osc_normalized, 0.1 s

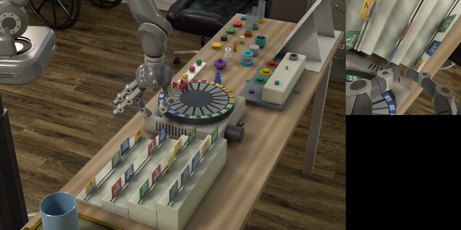R 510 -36 158, -3 -1 -100, -100 -9 3, 12, tips 0 -19 176, 30 123 159, 0 16 178, -30 124 157. Base. Camera 678 -1537 1104, -6 84 -54, 100 7 0

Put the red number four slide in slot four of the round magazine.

[-0.038, -0.143, -0.013, -0.001, -0.011, -0.063, 0.84, 0.000, 0.000, 0.000, 0.000, 0.000, 0.000, 0.000, 0.000, 0.000, 0.000, 0.000, 0.000, 0.000, 0.000, 0.000]
